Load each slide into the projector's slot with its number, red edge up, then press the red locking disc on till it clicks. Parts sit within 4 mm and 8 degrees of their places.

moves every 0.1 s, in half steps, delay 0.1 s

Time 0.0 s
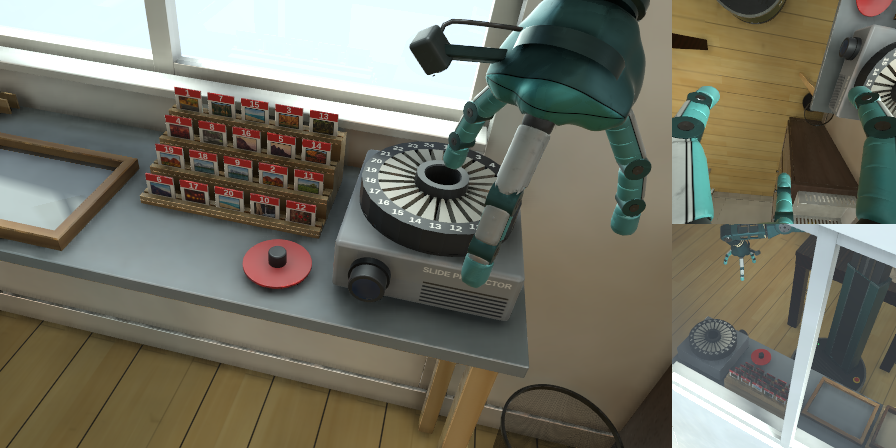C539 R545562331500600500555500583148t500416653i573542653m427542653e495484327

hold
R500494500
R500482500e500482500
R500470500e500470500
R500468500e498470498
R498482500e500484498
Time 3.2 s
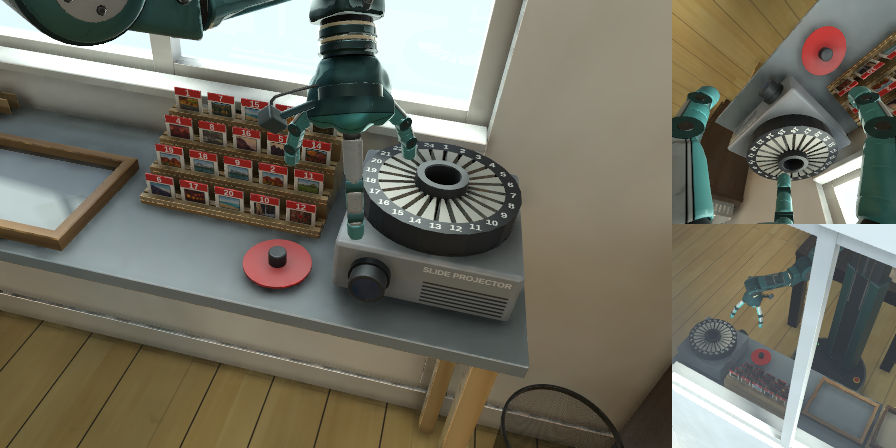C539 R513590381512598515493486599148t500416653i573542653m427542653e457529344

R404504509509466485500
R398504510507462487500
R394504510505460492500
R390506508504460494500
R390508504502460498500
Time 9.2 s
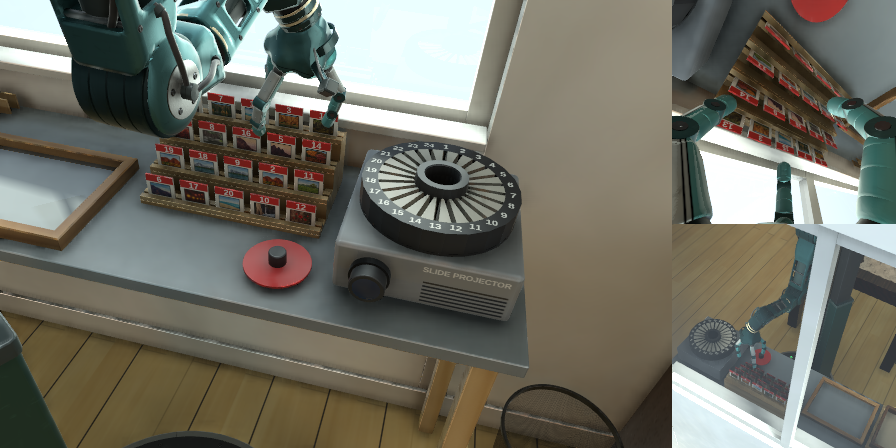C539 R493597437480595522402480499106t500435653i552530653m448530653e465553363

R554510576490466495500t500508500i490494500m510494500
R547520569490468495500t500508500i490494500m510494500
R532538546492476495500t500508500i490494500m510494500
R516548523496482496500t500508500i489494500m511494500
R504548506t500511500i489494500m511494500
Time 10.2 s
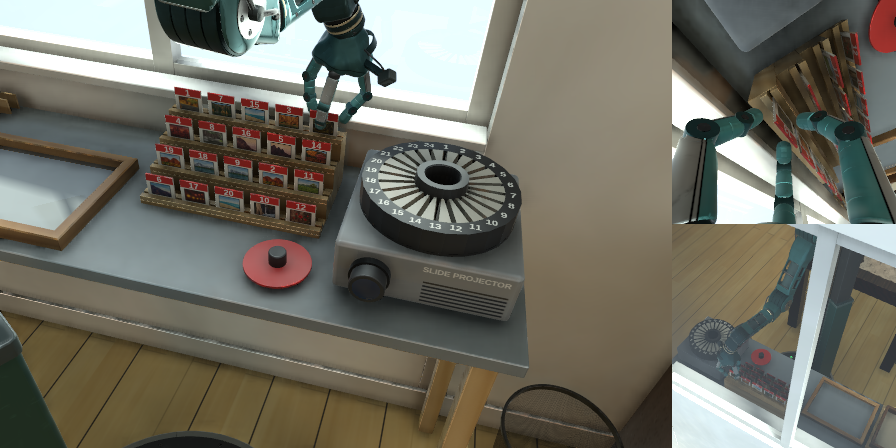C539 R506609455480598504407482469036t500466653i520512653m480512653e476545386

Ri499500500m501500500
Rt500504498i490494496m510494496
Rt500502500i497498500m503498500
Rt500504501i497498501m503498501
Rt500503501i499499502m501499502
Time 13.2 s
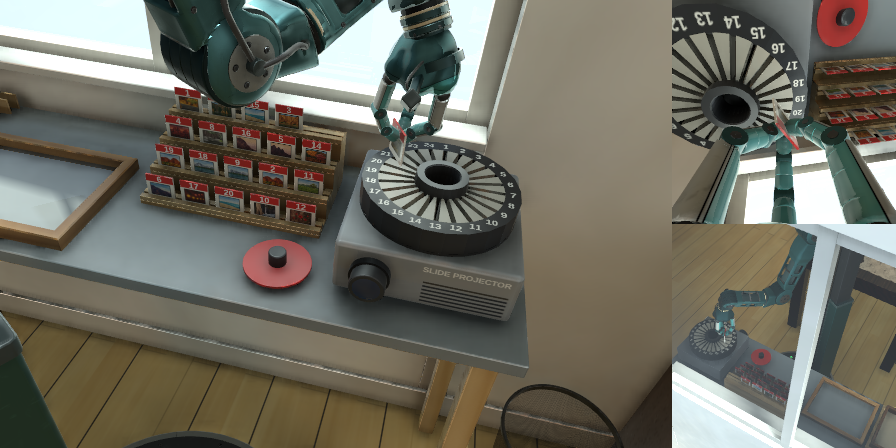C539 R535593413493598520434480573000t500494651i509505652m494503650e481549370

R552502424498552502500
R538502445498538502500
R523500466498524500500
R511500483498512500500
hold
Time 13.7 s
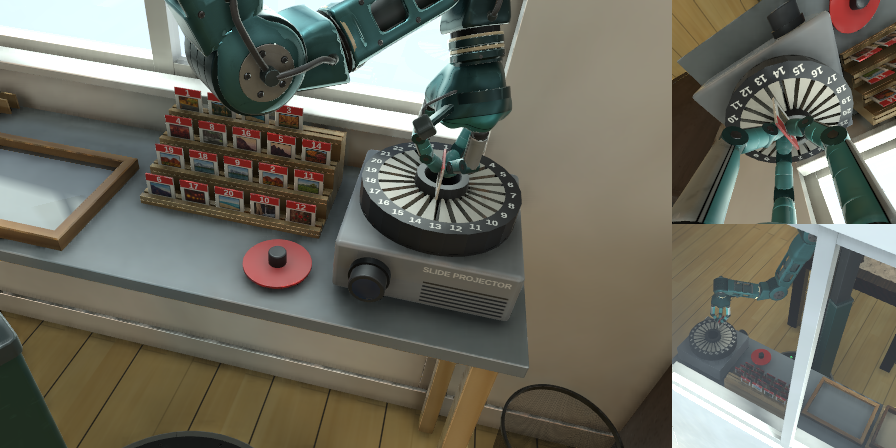C539 R547594396499598522469479593000t500494651i509505652m494503650e487549366

hold
hold
R500506500500498498500
R500514498502498496500
R500520498
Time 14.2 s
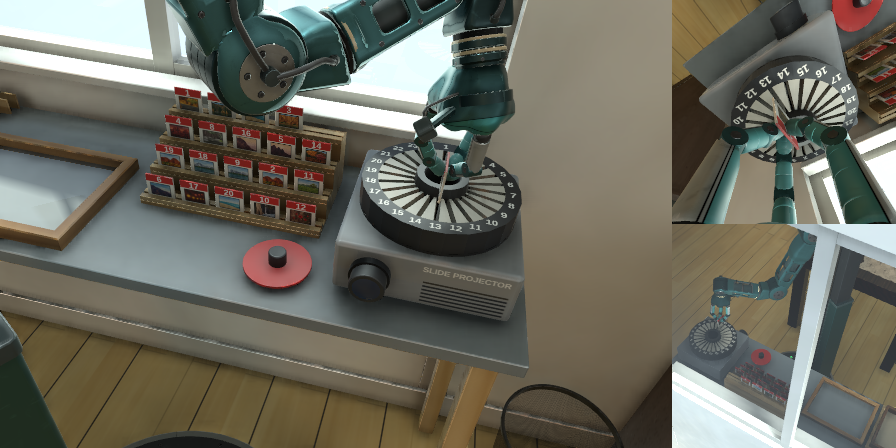C539 R547595395500598521470480593000t500494651i509505652m494503650e487549366

R500522500
R500522502
R500522504
R500520504
R500520502
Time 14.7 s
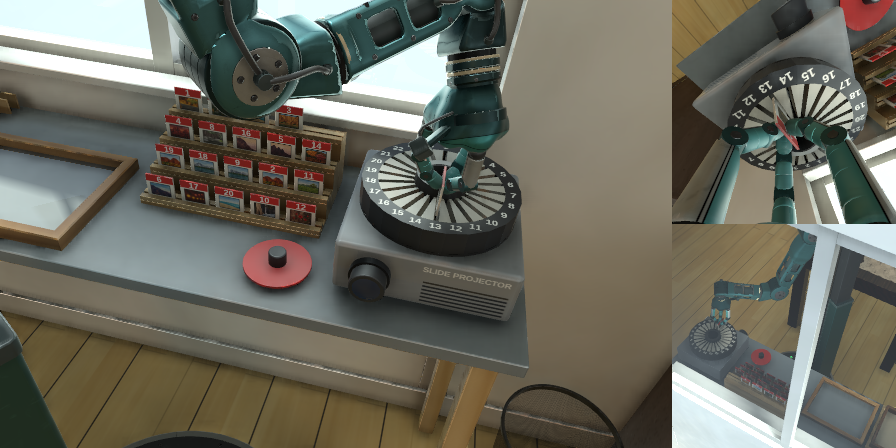C539 R547600395501598522470479593000t500494651i509505652m494503650e486549365

R500522500
R500524498
R500524498
R500520498
R500512500
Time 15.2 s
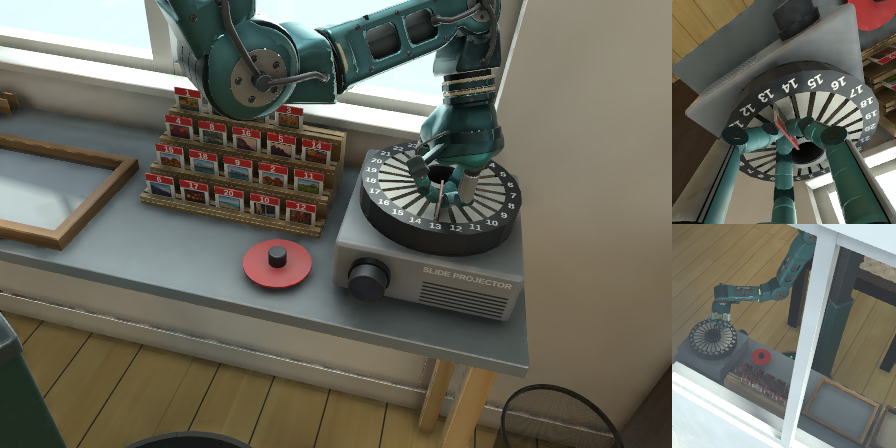C539 R548606395501598522470479593000t500494651i509505652m494503650e485549365

hold
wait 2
Rt500518488i474485480m523487482
Rt500507495i486492490m511494492
Rt500493500i501501498m496503500
Rt500489501i507504500m490506502
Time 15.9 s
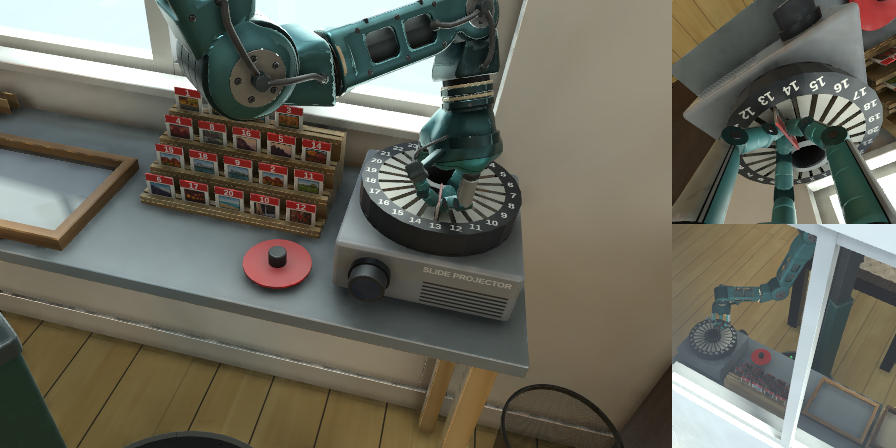C539 R548607395501598522470479593000t500493651i509505652m494503650e485549365

Rt500488502i507504501m489506503
Rm491505503
Rt500498501i502501501m497502501
hold
R500492500m501499499
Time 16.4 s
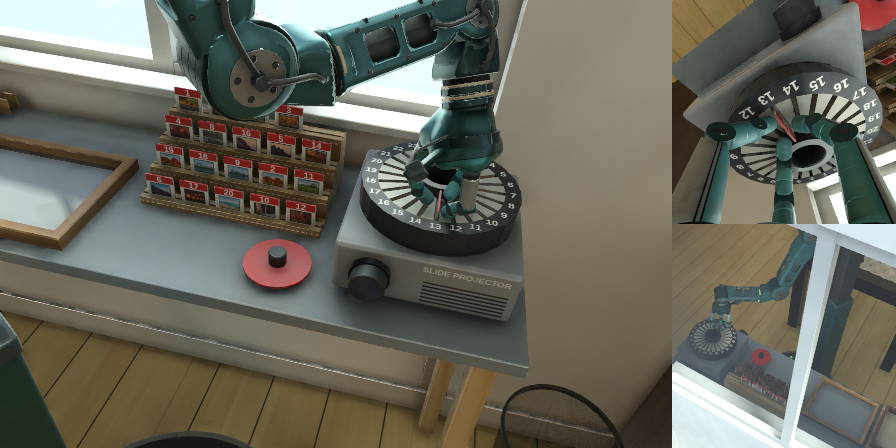C539 R548607395501598522469479593021t500481652i516509652m483510653e485549365

R500476500
R487464513500496498500
R463460539498490496500
R439468563496484494500
R426480580498482494500
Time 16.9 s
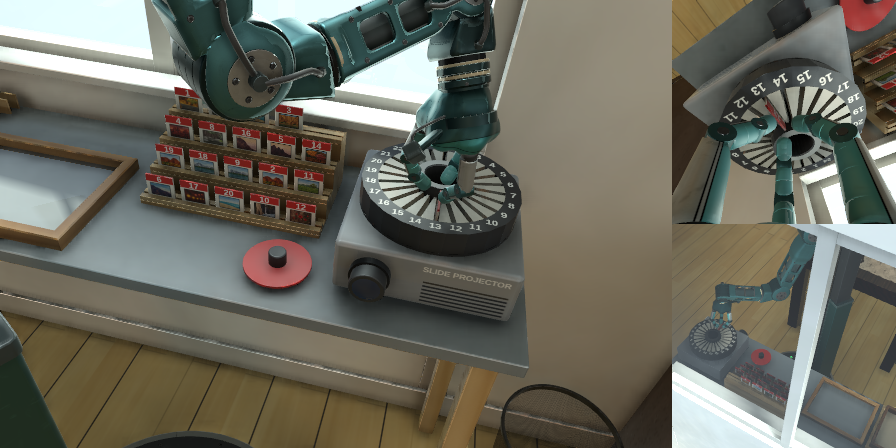C539 R545601398502598521466480592021t500481653i516509653m484509652e484550365

R420494584499480492500
R420498584501480492500
R422498582503482490500
R422496582507482491500
R420498582507480491500
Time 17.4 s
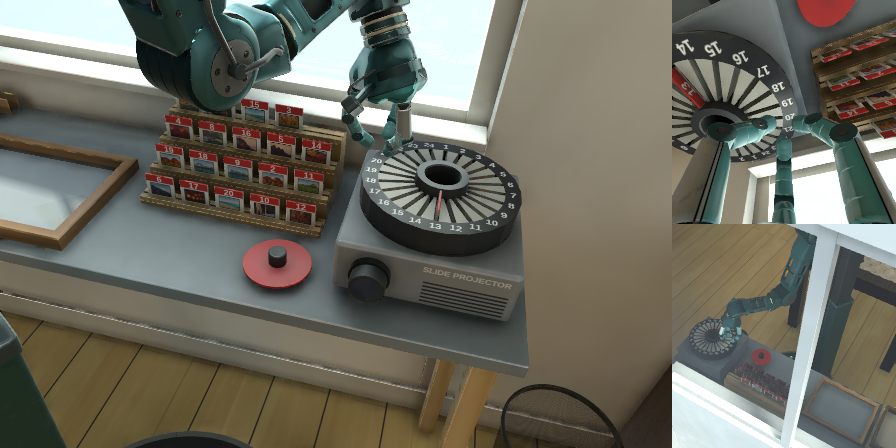C539 R525598420506598521450485585021t500481653i516509653m484509652e475551370

R420498582506480494500
R420498584504482496500
R420496584504482498500
R422498584498482498500
R428502580492482501500
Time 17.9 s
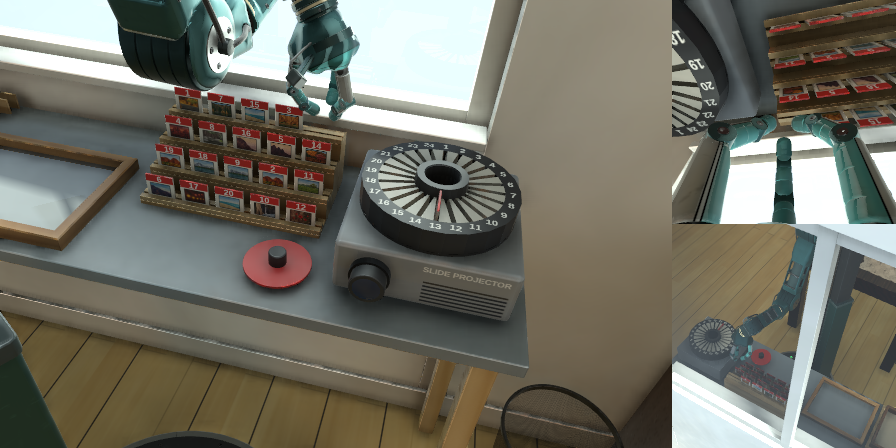C539 R504597441508596526436485575021t500481653i516509653m484509652e469549377

R439510569484484503500
R458520549475488508500
R476528530469492508500
R491536517471494508500
R496540506478496506500
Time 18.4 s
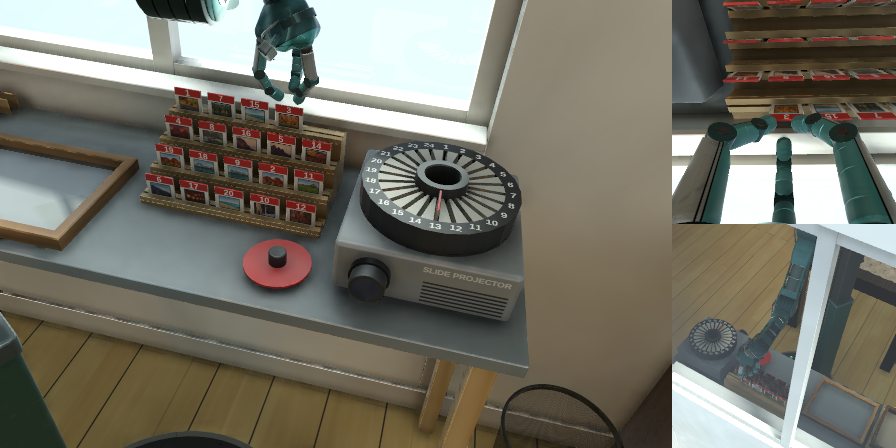C539 R491601456503599510427495569021t500481653i516509653m484509652e467539398

R500538500
R500530496
hold
hold
R500500500
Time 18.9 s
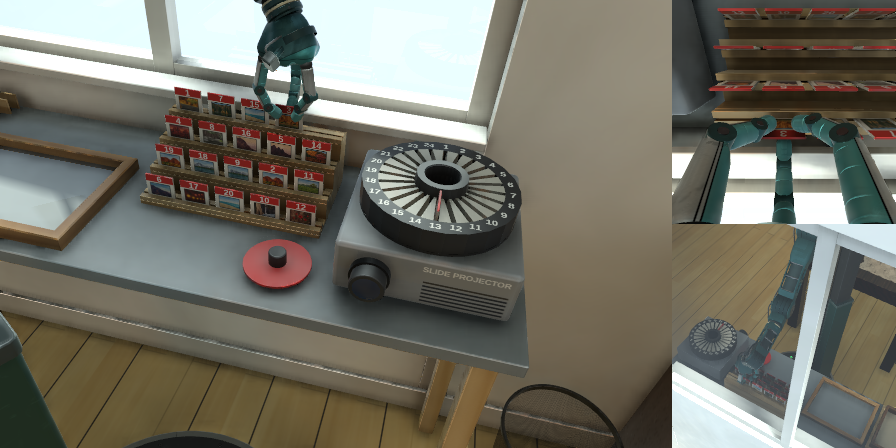C539 R490609457500600500426500567021t500481653i516509653m484509652e468533406

hold
hold
Rt500506500i495497500m503498501
hold
Rt500506500i495497500m504498500
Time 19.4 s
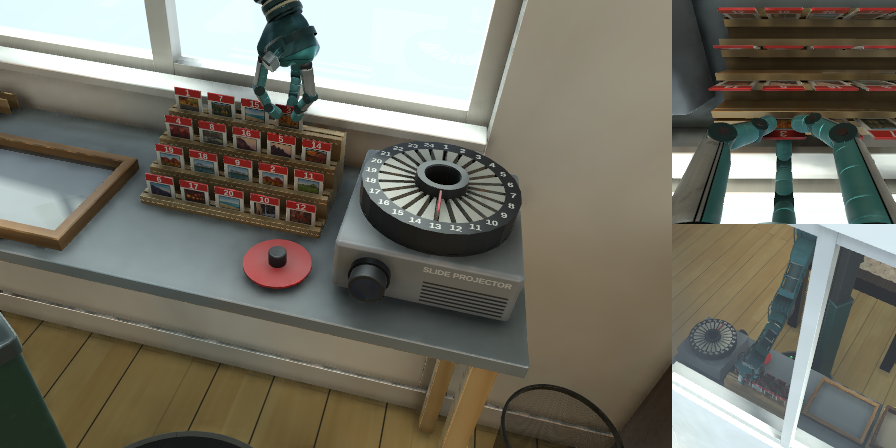C539 R490609457500600500426500568019t500483653i515509653m485509652e468533406

Rt500506500i495497500m505497500
Rt500506500i495497500m505497500
Rt500506500i495497500m505497500
Rt500501499i494497499m501499499
Rt500509495i488493493m513493492
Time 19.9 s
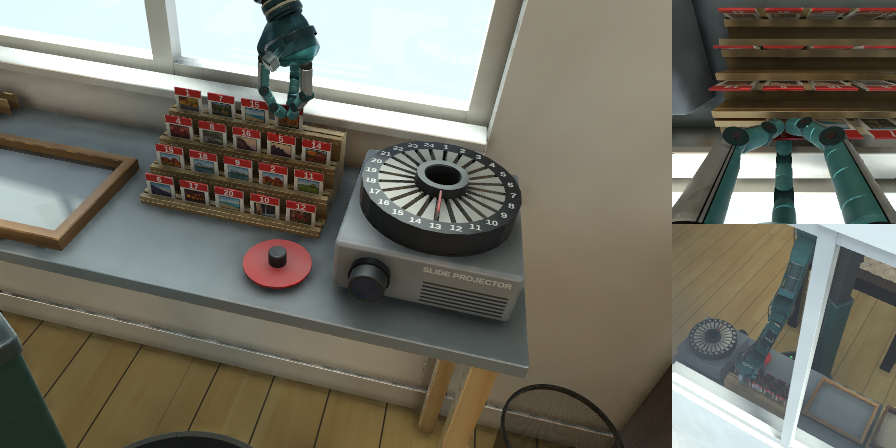C539 R490609457500600500426500568004t500491654i509505653m489506654e468533406

Rt500518488i479488483m524486482
Rt500525483i472484474m531482474
R500490500t500523484m530483475
R500474500500498500500i473484477m530483476
R508452497500490500500t500522485
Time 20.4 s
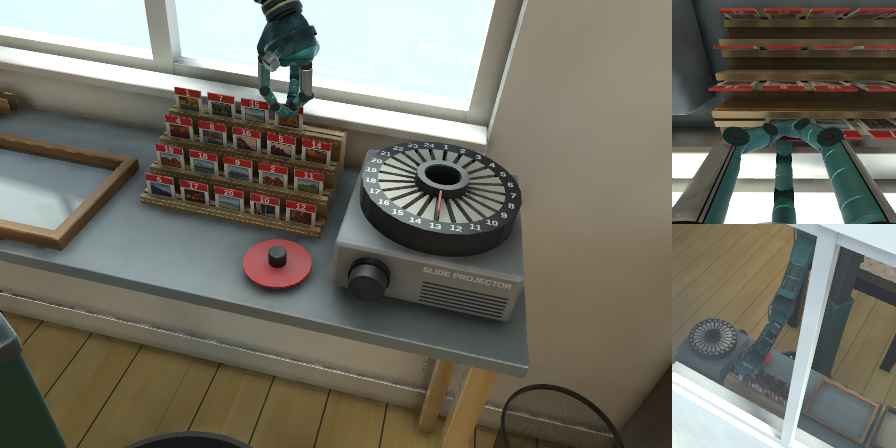C539 R490609457500600500426500568000t500494651i506503651m491505652e468533406

R523430490500478500500
R548432476502468500500
R575452464502464500500
R597474454500460500500
R605486452500460500500
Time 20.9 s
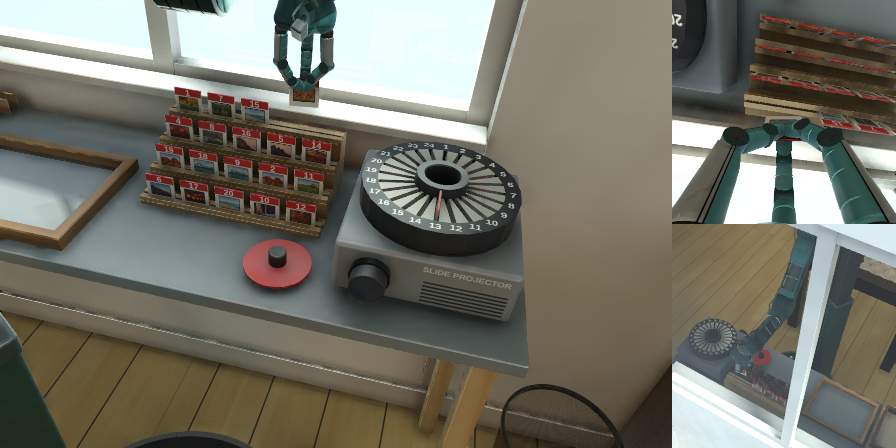C539 R499595453500600502414499551000t500494651i506503651m491505652e471540396

R608494450502460500500
R606496450502460500500
R604498450502458498500
R605500452502458498500
R607502452502460500500
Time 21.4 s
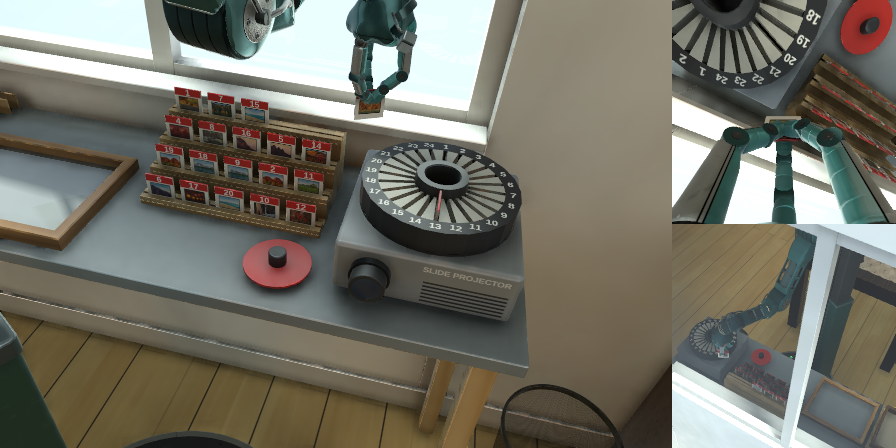C539 R526592440499600502402498517000t500494651i506503651m491505652e479545384

R607502452502460500500
R605504452502460500500
R603504452502460500500
R587502461502466500500
R562500471502476500500
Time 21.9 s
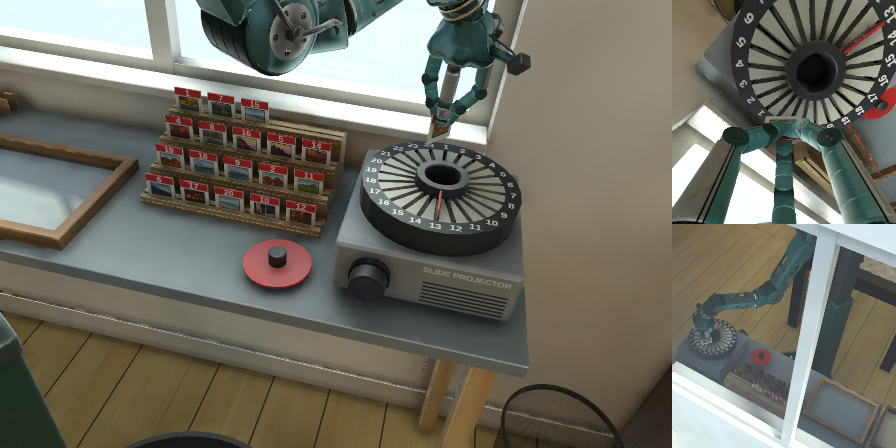C539 R553593427496600503402497481000t500494651i506503651m491505652e490544378

R535500483502486498500
R513500493
hold
hold
hold
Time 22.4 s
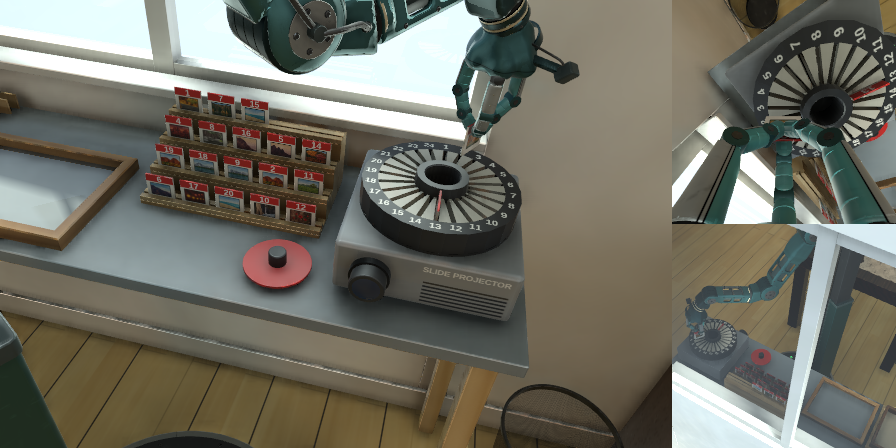C539 R562594423497600504405498470000t500494651i506503651m491505652e495543376

R500506502498500498500
R502514502496500498500
R500518502496500498500
R500520500
R496522496
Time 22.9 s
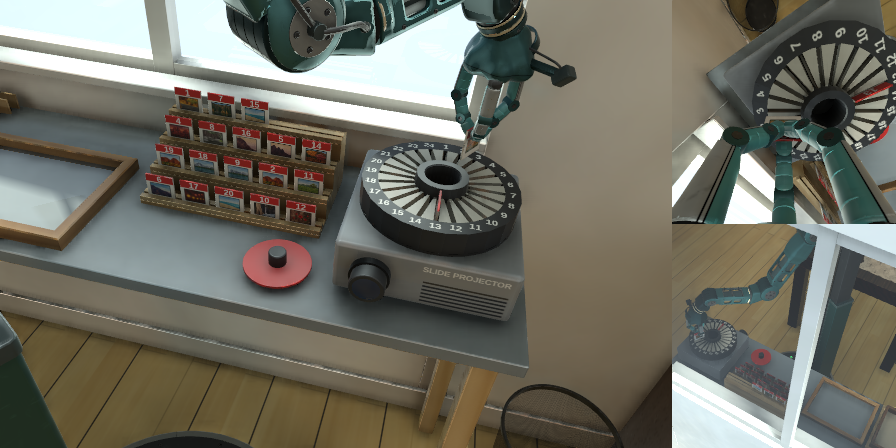C539 R563596423498600502405498470000t500494651i506503651m491505652e495542377

R496522494
R498520496
R500520498
R500522500
R500526502
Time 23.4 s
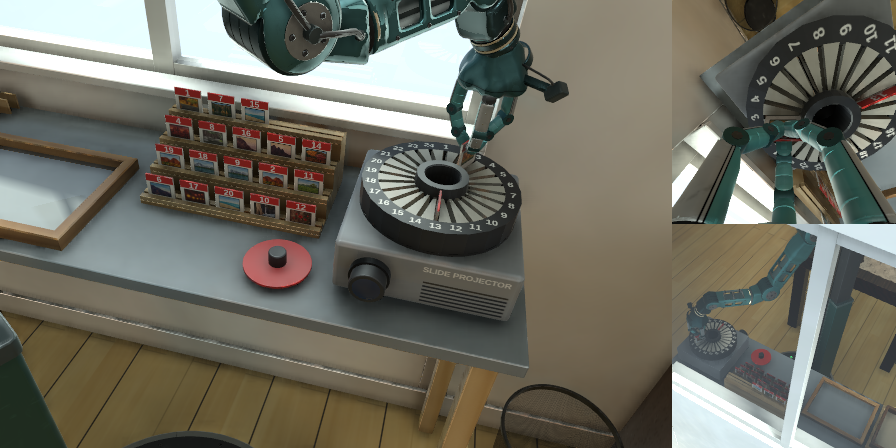C539 R562601423498600501405498470000t500494651i506503651m491505652e494543376

R500524502
R500520502
hold
hold
hold
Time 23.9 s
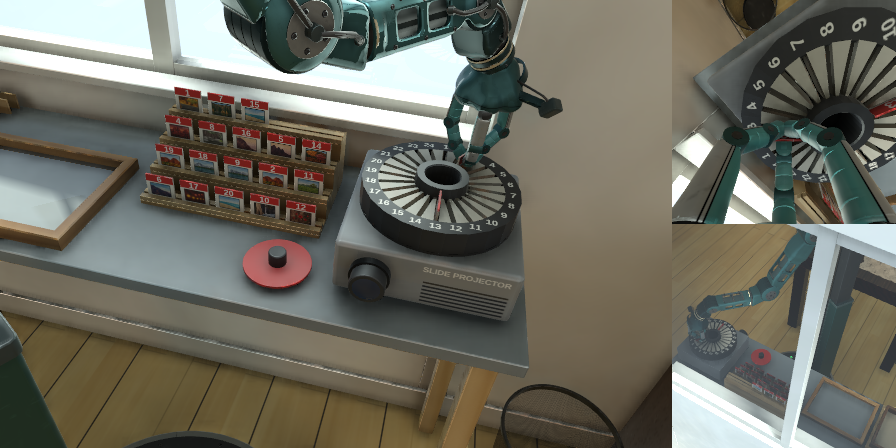C539 R562607423498600501405498470000t500494651i506503651m491505652e495543376

Rt500519487i476486480m527485479
Rt500507494i489493490m514492490
Rt500493500i504502499m499501498
Rt500488501i510506501m493504500
Rt500488502i511506502m493504501
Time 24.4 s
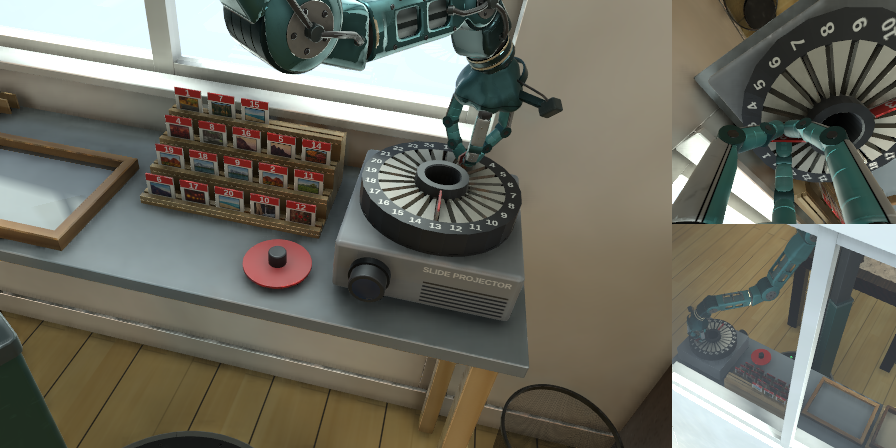C539 R562606423498600501405499470004t500490651i507504650m489506651e495543376

Ri510506502m494504501
Rt500498501i503502501m498501501
Rt500501500
R500492500
R500478500i499499500
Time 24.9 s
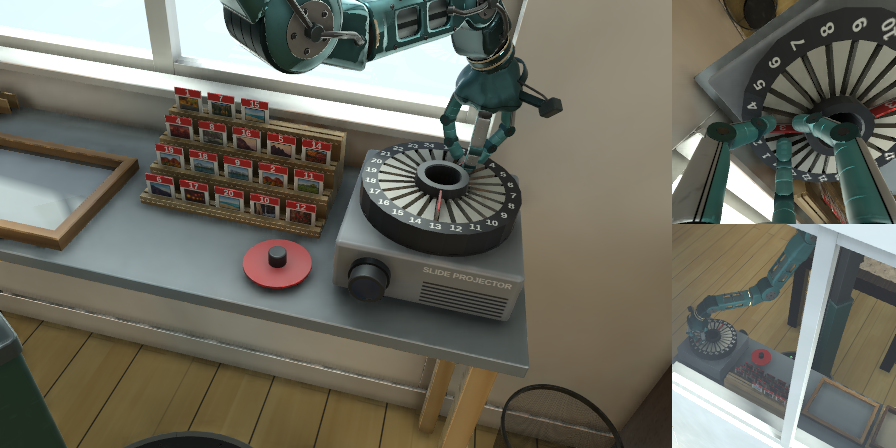C539 R562606423498600501405498470022t500481653i517510653m483510653e495543376

R485466507500506500500
R453462518500518500500
R424470530500528500500
R407484539498532500500
R399494544498532500500
